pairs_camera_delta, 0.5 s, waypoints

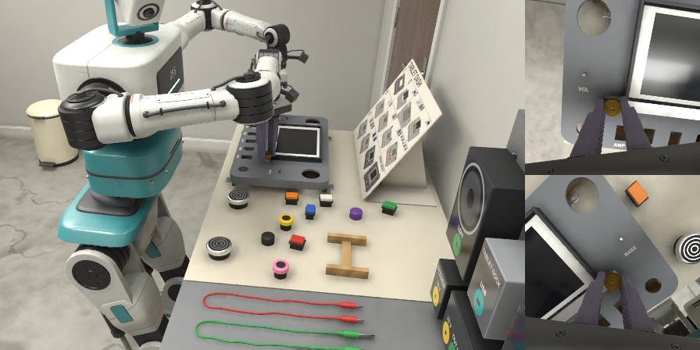R 11 -61 1329, -2 85 52, -80 30 -52, 24. L 37 -188 1540, -2 85 52, 17 51 -84, 24. Base. Camera 720, 2 -85 -52

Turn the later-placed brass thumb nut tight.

R: position x=+0 y=+0 z=+0 rotation rx=+0.0 ry=+0.4 rz=+0.3 grip=+16 | L: position x=+0 y=+0 z=+0 rotation rx=+0.0 ry=+1.1 rz=+0.7 grip=+44 | base forward=+0 left=+0 turn_left=+0.0
